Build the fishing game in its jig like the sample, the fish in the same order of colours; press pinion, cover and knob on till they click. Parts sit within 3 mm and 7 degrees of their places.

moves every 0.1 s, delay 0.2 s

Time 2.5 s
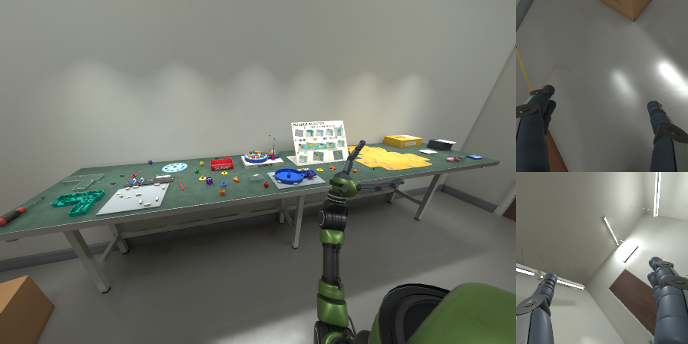C525 R593548372568427496556556439126t500425646i512574647m488574647e552654299 L331690260458587473529541587126t500575645i512426647m488426647e422660221 E473525

R527554535475483516500 L520486460510470496500
R524557530476484517500 L522485463510471496500
R520560525476485518500 L524485466511471496500
R518563520477486520500 L525484468512471496500
R516567515477487522500 L527483470512471495500
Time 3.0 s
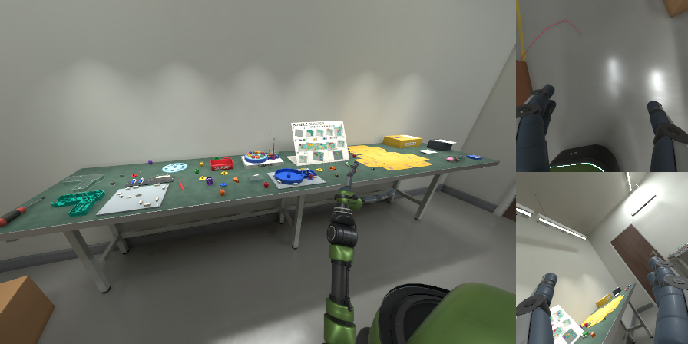C525 R604573389578450539561544435126t500425646i512574647m488574647e553659289 L340684243477593473489525596126t500575645i512426647m488426647e429662214 E473525

R513570510477488523500 L529482472513471495500
R509570504477489524500 L530481475513471495500
R504570499478490525500 L531480478514472495500
R500570493478492527500 L531479481514472495500
R496569487478493528500 L532478483515472495500
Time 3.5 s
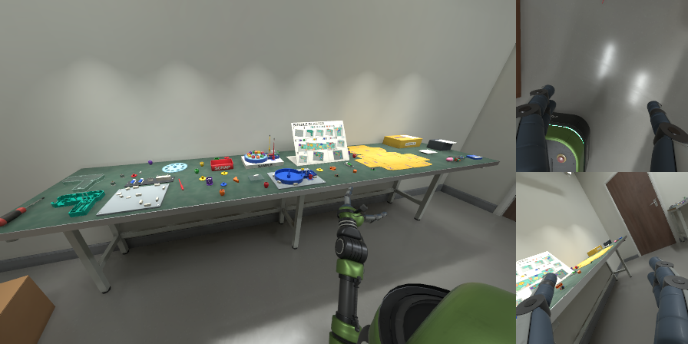C525 R609604394577496563559541431126t500425646i512574647m488574647e551662279 L353676231493599486449508586126t500575645i512426647m488426647e439664210 E473525

R493567481479494528500 L527481488512477496500
R489565476479495528500 L516488493
R485562471479497528500 L506495497503495499500
R481559466478499528500
R478555461478500528500
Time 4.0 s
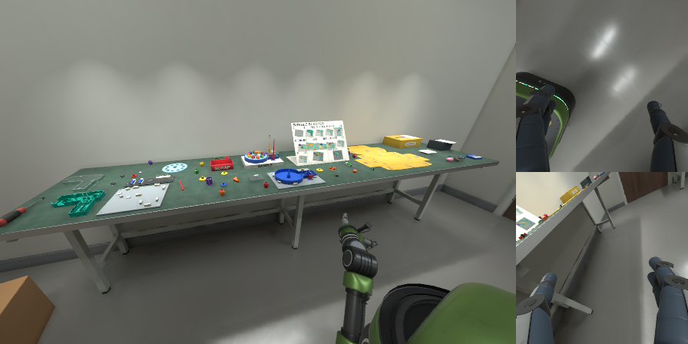C525 R605635386562547563548540422126t500425646i512574647m488574647e549663271 L363669227499600500427499568126t500575645i512426647m488426647e446664209 E473525

R475550456478501528500
R473545452478503528500
R471540449478504528500
R469534446478506527500
R467529444477507526500
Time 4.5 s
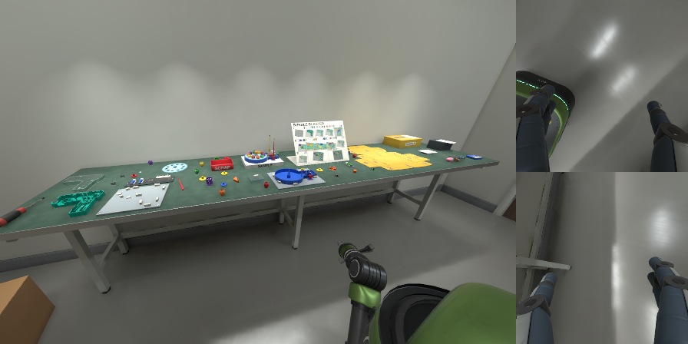C525 R593658367535585539532529410126t500425646i512574647m488574647e547664265 L363669227499600501427499568126t500575645i512426647m488426647e446664209 E473525

R467523441477508524500
R466517440476509524500
R472511450480507519500
R483505470
R494501487495502505500
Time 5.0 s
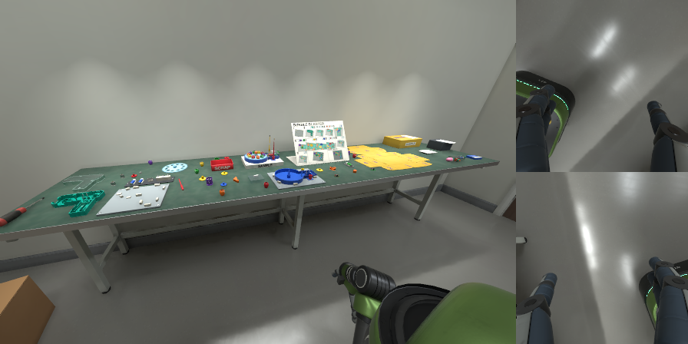C525 R578669341504600505514505401126t500425646i512574647m488574647e544664260 L363669227499600501427499568126t500575645i512426647m488426647e446664209 E473525

R499500497
hold
hold
hold
hold
L501500499
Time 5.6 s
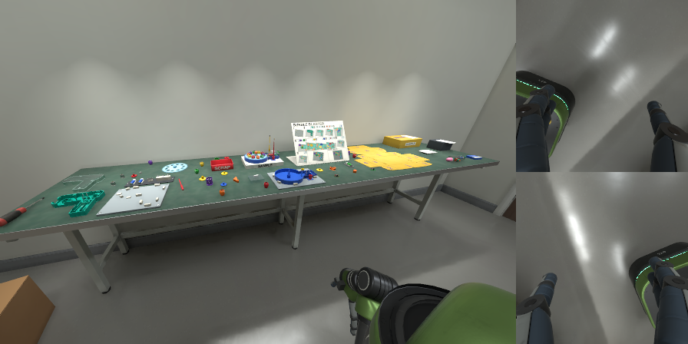C525 R577669338500600501512501401126t500425646i512574647m488574647e544664259 L363669227499600501427499568126t500575645i512426647m488426647e446664209 E473525

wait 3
L500499499
R500498500 L500497499
R500495500e500495500 L500495500e499495500
R500491499e500491500 L500491500e500491500
R500487499e500486499 L500487500e501486500
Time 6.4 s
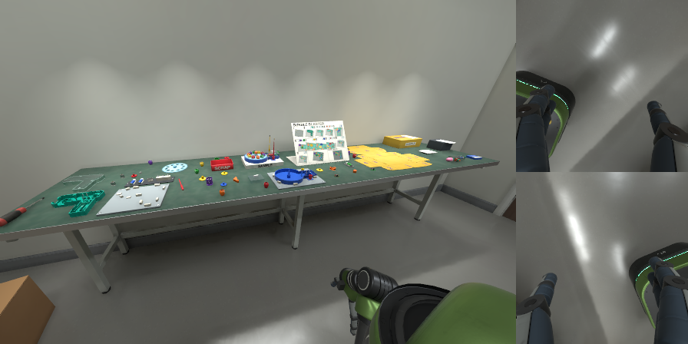C525 R577669338500600501512501401126t500425646i512574647m488574647e544664260 L363669227499600501427499568126t500575645i512426647m488426647e446664209 E473525

R500483499e500483500 L500484499e501483500
R500479500e500479500 L500480499e500479500
R501476500e500476501 L501476499e500476500
R501472499e501475502 L501472500e498475500
R501469499e502475504 L501468500e496475500
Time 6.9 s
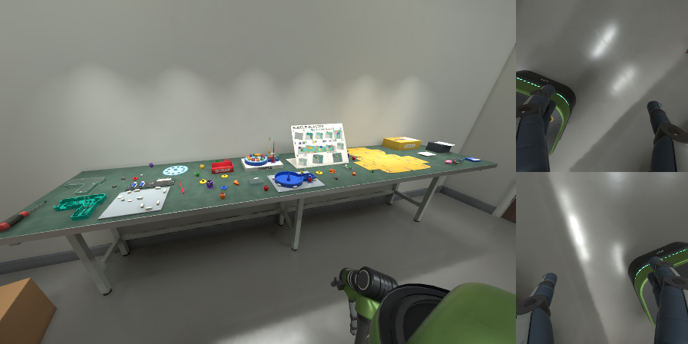C525 R577669338500600501513501401126t500425646i512574647m488574647e544663260 L363669227500600501427499568126t500575645i512426647m488426647e446663209 E473525

R500470499e502475503 L500470500e496475500
R500473500e501475502 L500473499e498475500
R500475500e500475500 L500475499e500475500
R500475500e500475500 L500475499e500475500
R500475499e500475500 L500475500e500475500
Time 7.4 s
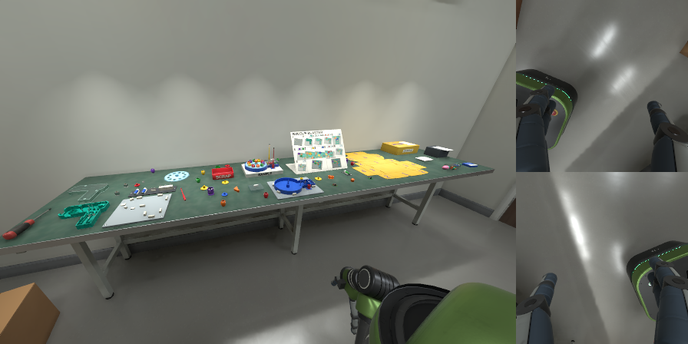C525 R577668338500600501513501401126t500425646i512574647m488574647e545663261 L363668227500600501427499568126t500575645i512426647m488426647e445663209 E473525

R500474499e500475500 L500474500e499475500
R500475499e500475500 L500475500e500475500
R500474500e500475501 L500474499e500475500
R500475500e500475500 L500475499e501475500
R501475500e500475500 L501476499e501475500
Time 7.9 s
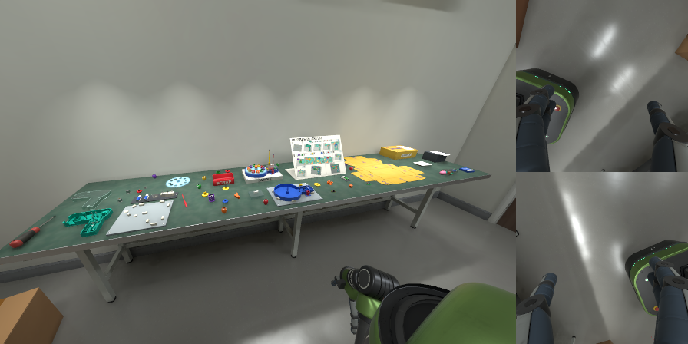C525 R577667338500600501513501401126t500425646i512574647m488574647e545663261 L363667227499600501427499568126t500575645i512426647m488426647e444663209 E473525

R501474499e500475500 L501475499e500475500
R501474499e500475500 L501475500e500475500
R500475499e500475500 L500474500e499475500
R500475500e500475500 L500475500e500475500
R500476500e500475500 L500475499e500475500
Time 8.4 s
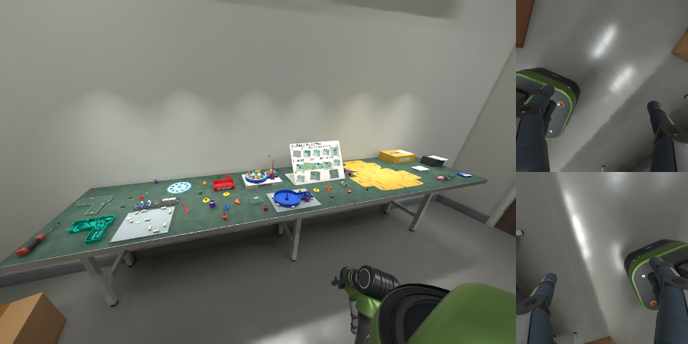C525 R577667338500600501513501401126t500425646i512574647m488574647e545663261 L363668227500600501427499568126t500575645i512426647m488426647e445663209 E473525

R500475500e500475500 L500475499e500475500
R500475499e500475500 L500475499e500475500
R500475499e500475499 L500475499e500475500
R500475499e500475499 L500476499e501475500
R501474499e500475501 L501474499e500475500
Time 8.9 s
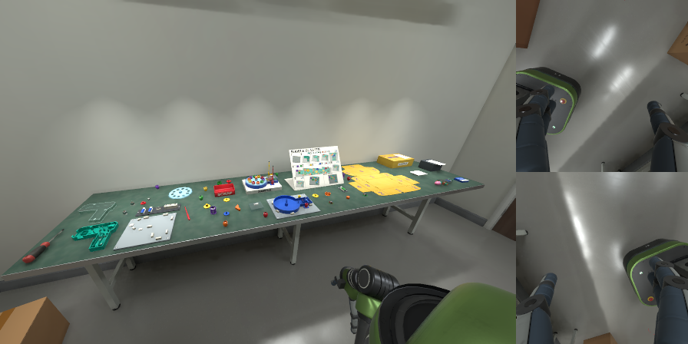C525 R577668338500600501513501401126t500425646i512574647m488574647e545663261 L363668227499600501427499568126t500575645i512426647m488426647e445663209 E473525

R501474499e500475501 L501474500e500475500
R501475499e500475500 L501474500e500475500
R500476500e500475499 L500476500e500475500
R500475500e500475500 L500475499e500475500
R500475499e500475500 L500475499e500475500
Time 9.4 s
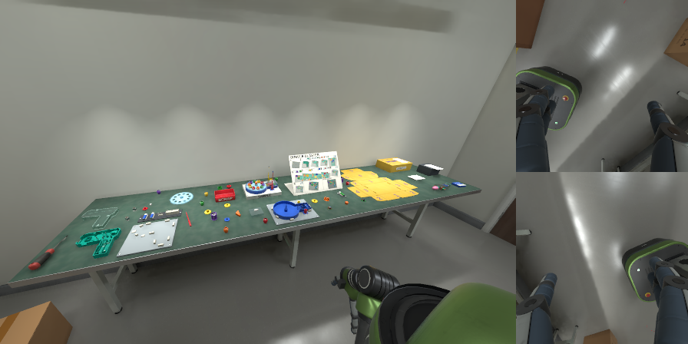C525 R577667338500600501513501401126t500425646i512574647m488574647e545663261 L363667227499600501427499568126t500575645i512426647m488426647e445663209 E473525

R500474499e500475500 L500474499e500475500
R500474499e500475500 L500474499e500475500
R500474499e500475500 L500474499e500475500
R501475499e500475500 L501475499e500475500
R501476499e500475500 L501476500e501475500
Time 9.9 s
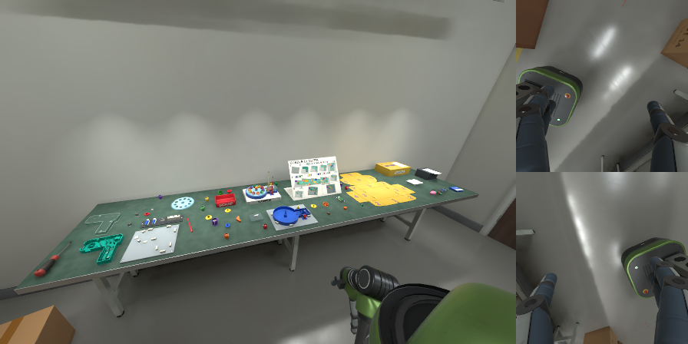C525 R577667338500600501513501401126t500425646i512574647m488574647e545663261 L363667227499600501427499568126t500575645i512426647m488426647e445663209 E473525

R501475500e500475500 L501475500e500475500
R500475500e500475500 L500475499e500475500
R500474499e500475500 L500474499e499475500
R500475499e500475500 L500475499e500475500
R500475499e500475500 L500475499e500475500
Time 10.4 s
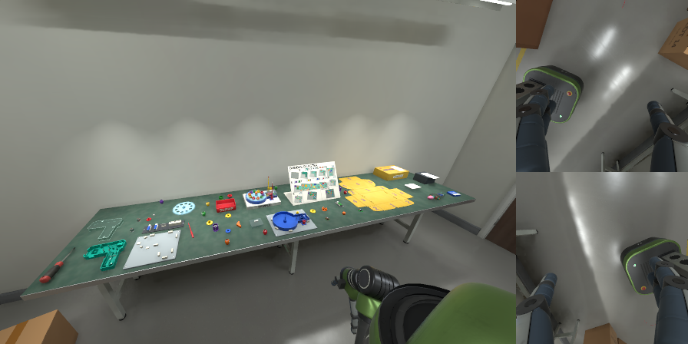C525 R577668338500600501513501401126t500425646i512574647m488574647e545663261 L363668227499600501427499568126t500575645i512426647m488426647e445663209 E473525

R500475499e500475500 L500476499e501475500
R500477499e499475499 L501477499e502475500
R501480499e498475497 L501480499e504475500
R501484499e498478496 L501484499e504478500
R501488499e499484498 L500488499e503484500
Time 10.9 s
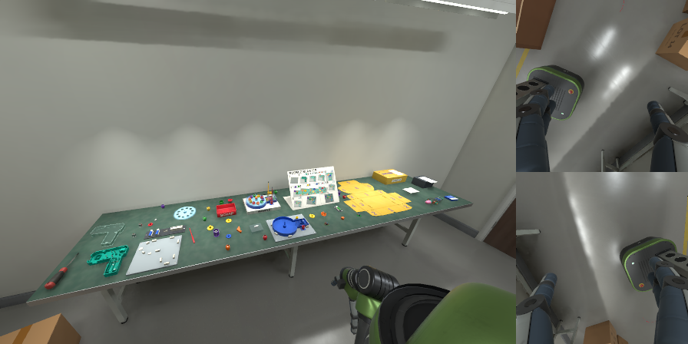C525 R577668338500600501513501401126t500425646i512574647m488574647e544663260 L363668227499600501427499568126t500575645i512426647m488426647e445663209 E473525

R500492499e500491499 L500492500e501491500
hold
hold
hold
hold
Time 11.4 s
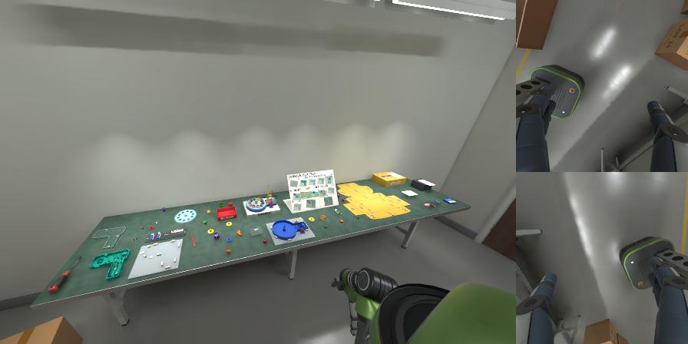C525 R577669338500600501513501401126t500425646i512574647m488574647e544664259 L363670227500600501427499568126t500575645i512426647m488426647e446664209 E473525

L501499499 E511512
E535539
E564571
E585594
E588597
E571578
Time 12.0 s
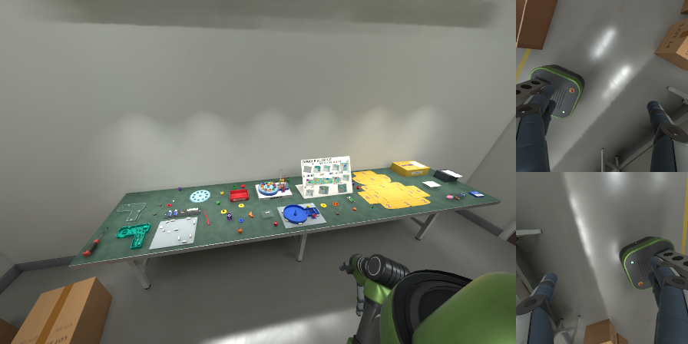C535 R595665325500600501496501400126t500425646i512574647m488574647e549659254 L366665252500600501439499579126t500575645i512426647m488426647e444659220 E483535

E542547
hold
hold
hold
hold
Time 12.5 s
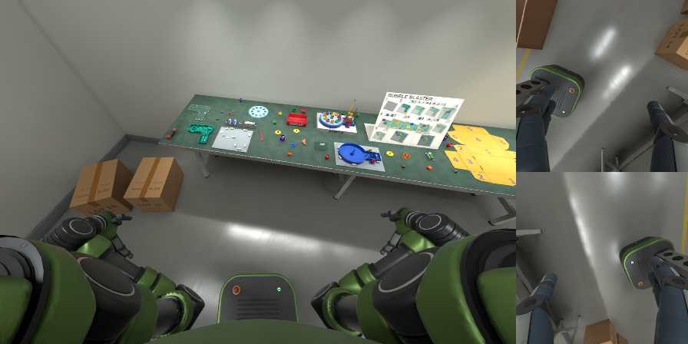C554 R620657299500600501467501406126t500425646i512574647m488574647e556652244 L379657295500600501465499594126t500575645i512426647m488426647e445652242 E500554

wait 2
B501499500
B504497499
B509492498
B514487497
B520483496
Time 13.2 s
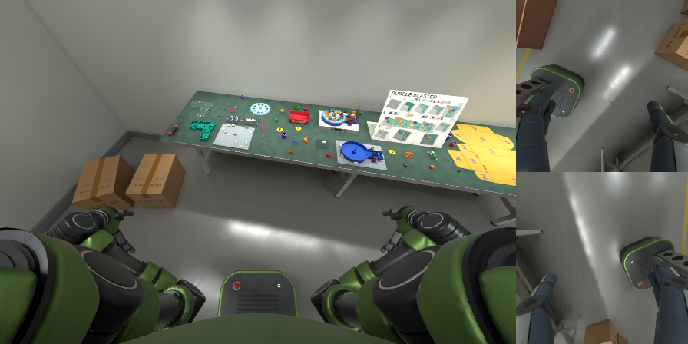C554 R620657299500600501467501406126t500425646i512574647m488574647e557652245 L380657296500600501465499594126t500575645i512426647m488426647e446652244 E500554

B525479494
B530474493
R501501501 B534470492
B538467491
B541464490
